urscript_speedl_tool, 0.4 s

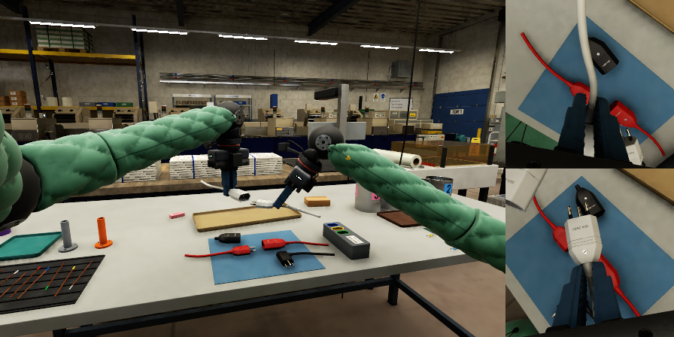R 72 225 691, -54 82 17, 30 0 95, 8. L -68 199 719, 0 100 0, 79 0 61, 10. Camera 368, 0 18 98, 100 0 0

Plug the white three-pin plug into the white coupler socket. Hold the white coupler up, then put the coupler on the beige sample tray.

speedl(in_tool([0.033, -0.107, -0.080, -0.37, 0.01, 0.54]), a=5) # right
rq_move(255) # right
speedl(in_tool([0.058, 0.025, -0.063, 0.01, 0.00, -0.29]), a=5) # left
rq_move(254) # left
